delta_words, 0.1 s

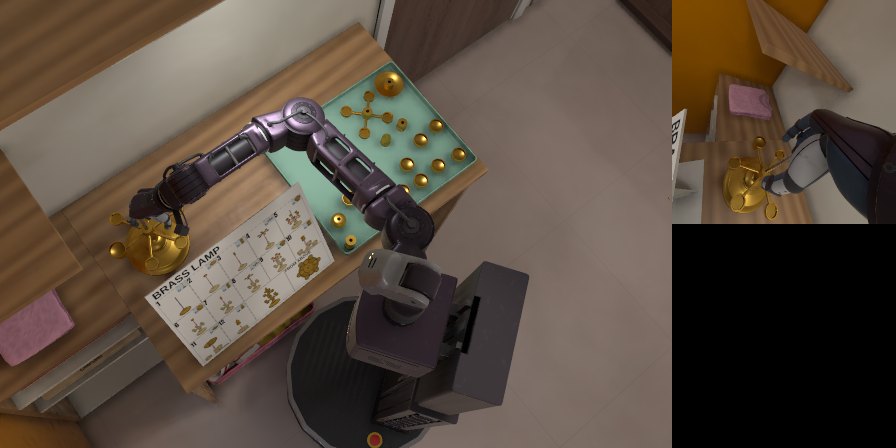R -304 1369 440, -2 99 -10, -100 -1 5, 35, tips 13 7 104, 13 72 106, 5 36 62, -8 34 55, -18 33 50. Base. Camera 1688, 6 95 31, 100 -6 0

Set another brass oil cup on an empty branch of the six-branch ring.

R right 41 up 5 away 40 tipnear 2 ccw 3 tipright 1 open 1t500501500i500500500m500501499r500500500l500500500 B500500500
